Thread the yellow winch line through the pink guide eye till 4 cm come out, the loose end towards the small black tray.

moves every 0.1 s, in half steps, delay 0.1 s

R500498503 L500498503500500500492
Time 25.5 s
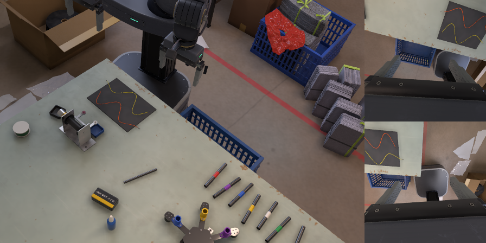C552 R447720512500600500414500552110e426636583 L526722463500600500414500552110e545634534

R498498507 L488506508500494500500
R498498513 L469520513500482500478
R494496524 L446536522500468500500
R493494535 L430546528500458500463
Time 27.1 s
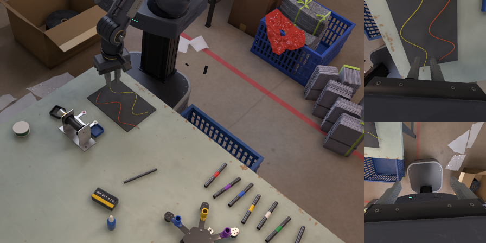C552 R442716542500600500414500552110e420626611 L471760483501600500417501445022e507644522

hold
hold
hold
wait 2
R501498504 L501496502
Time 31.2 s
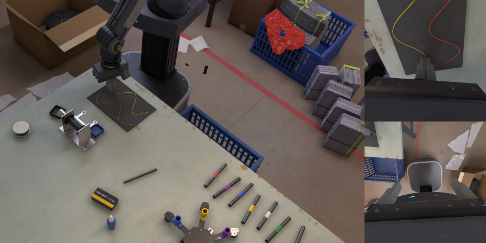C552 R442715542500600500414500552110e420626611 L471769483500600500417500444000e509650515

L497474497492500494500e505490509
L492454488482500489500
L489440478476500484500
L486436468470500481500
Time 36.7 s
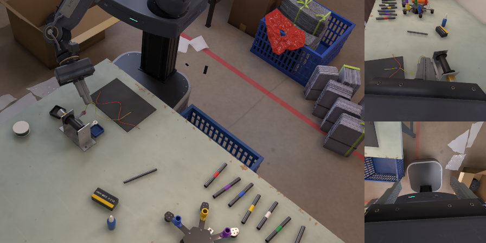C552 R441715542500600500414500552110e420626611 L459743445549547427417500444000e468664534

hold
hold
hold
hold
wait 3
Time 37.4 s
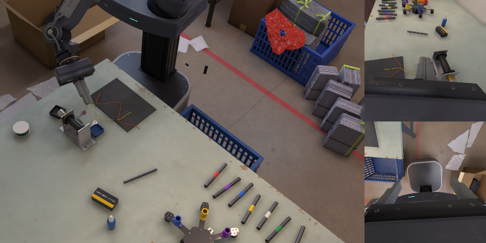C552 R441715542500600500414500552110e420626611 L459743445549547427417500444000e468664534

hold
hold
hold
hold
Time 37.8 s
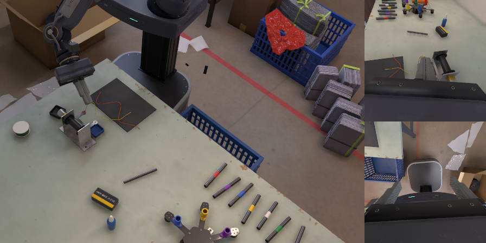C552 R441715542500600500414500552110e420626611 L459743445549547427417500444000e468664534

hold
hold
hold
hold
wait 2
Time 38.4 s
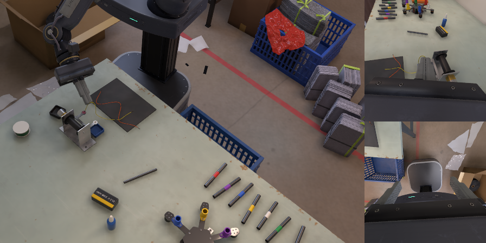C552 R441715542500600500414500552110e420626611 L459743445549547427417500444000e468664534

hold
hold
hold
hold
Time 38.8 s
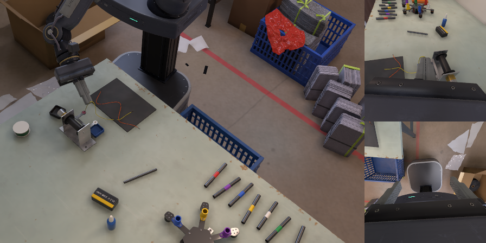C552 R441715542500600500414500552110e420626611 L459743445549547427417500444000e468664534

hold
hold
hold
hold
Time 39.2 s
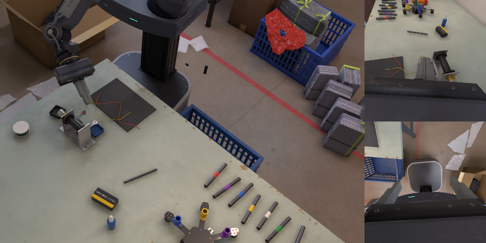C552 R441715542500600500414500552110e420626611 L459743445549547427417500444000e468664534

hold
hold
hold
hold
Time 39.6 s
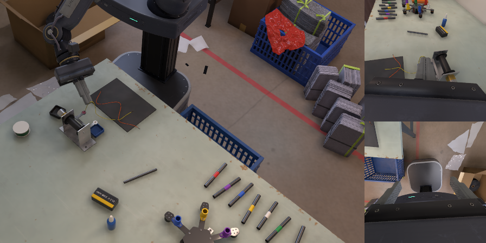C552 R441715542500600500414500552110e420626611 L459743445549547427417500444000e468664534

hold
hold
hold
hold
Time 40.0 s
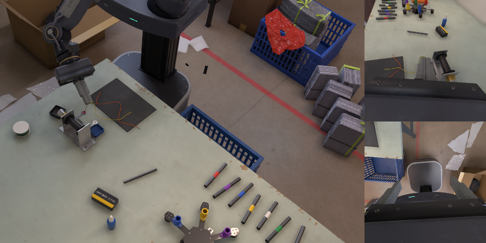C552 R441715542500600500414500552110e420626611 L459743445549547427417500444000e468664534

hold
hold
hold
hold
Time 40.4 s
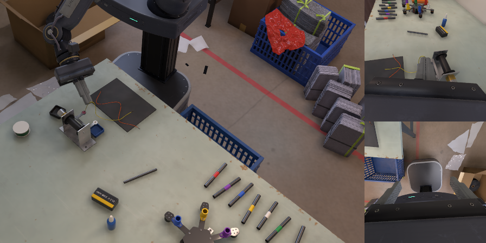C552 R441715542500600500414500552110e420626611 L459743445549547427417500444000e468664534

hold
hold
hold
hold
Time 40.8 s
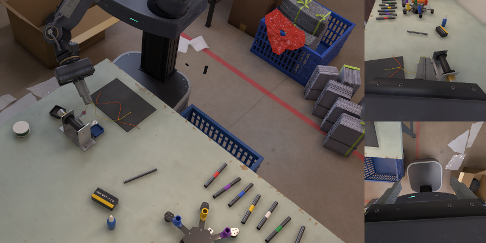C552 R441715542500600500414500552110e420626611 L459743445549547427417500444000e468664534

hold
hold
hold
hold
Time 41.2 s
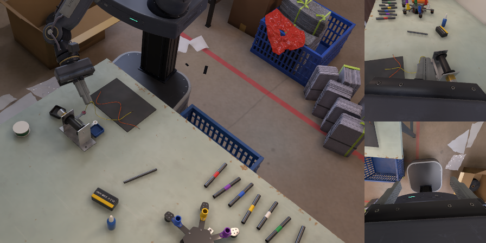C552 R441715542500600500414500552110e420626611 L459743445549547427417500444000e468664534

hold
hold
hold
hold
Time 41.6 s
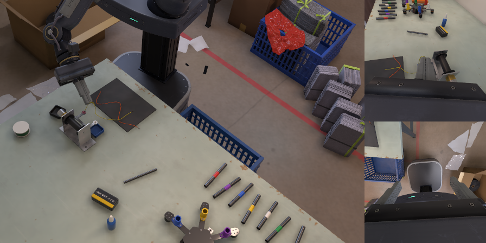C552 R441715542500600500414500552110e420626611 L459743445549547427417500444000e468664534

hold
hold
hold
hold
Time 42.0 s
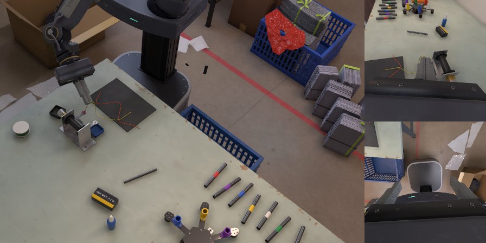C552 R441715542500600500414500552110e420626611 L459743445549547427417500444000e468664534

hold
hold
hold
hold
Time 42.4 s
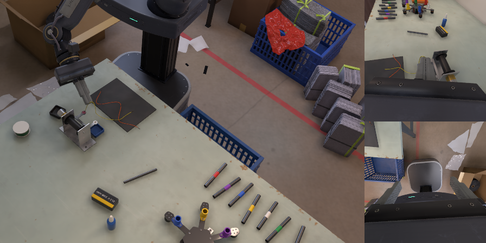C552 R441715542500600500414500552110e420626611 L459743445549547427417500444000e468664534

hold
hold
hold
hold
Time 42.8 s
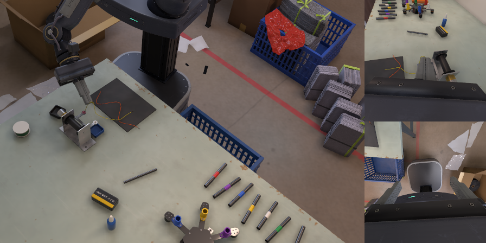C552 R441715542500600500414500552110e420626611 L459743445549547427417500444000e468664534

hold
hold
hold
L501500502e510500487
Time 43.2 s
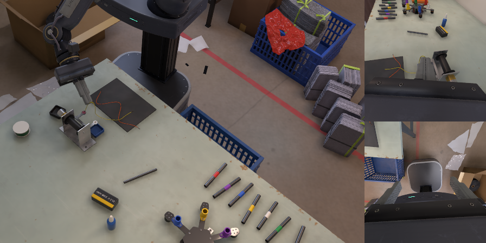C552 R441715542500600500414500552110e420626611 L459743445549547427417500444000e468664534

Le517498477
Le521498475
L500498503
L498500504
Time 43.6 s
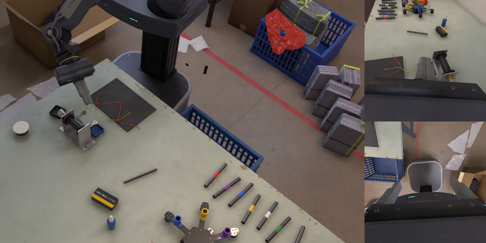C552 R442715542500600500414500552110e420626611 L459743445550547427417500444000e471664530

L497504505
L498506501
L500508500
L497512500
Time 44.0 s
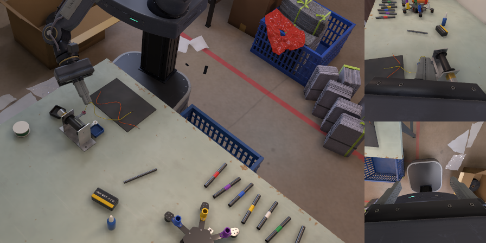C552 R441715542500600500414500552110e420626611 L459744445550547427417500444000e471665530

L494518502
L491522502
L491524502
L490524501
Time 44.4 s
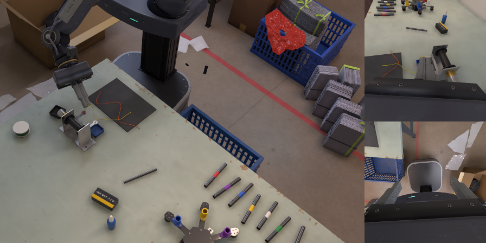C552 R441715542500600500414500552110e420626611 L457749445550547427417500444000e468669529

L488524502
L490526503
L494516502
hold
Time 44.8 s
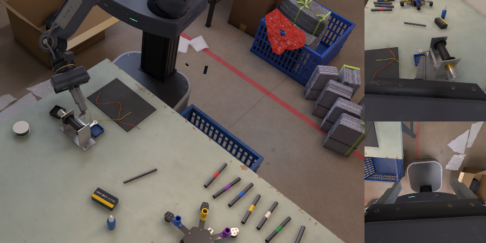C552 R441715542500600500414500552110e420626611 L454755446550547427417500444000e466673529

L501498502
hold
hold
hold
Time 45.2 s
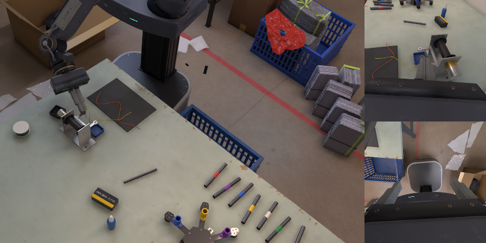C552 R442715542500600500414500552110e420626611 L454755446550547427417500444000e466673529

hold
hold
hold
hold
